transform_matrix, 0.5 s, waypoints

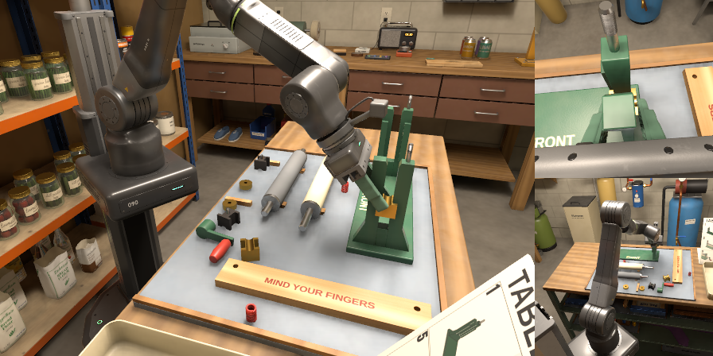R 718 198 126, 54 33 -78, 51 -86 -1, 34. Base. Camera 1025 -314 468, -68 56 -47, 64 77 -1
matrix: 0.670 0.515 0.535 0.718 0.398 -0.857 0.327 0.198 0.627 -0.006 -0.779 0.126; gripper: 0.034
base: 0.000 0.000 0.000

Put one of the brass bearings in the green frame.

matrix: 0.670 0.515 0.535 0.718 0.397 -0.857 0.327 0.197 0.627 -0.006 -0.779 0.095; gripper: 0.031
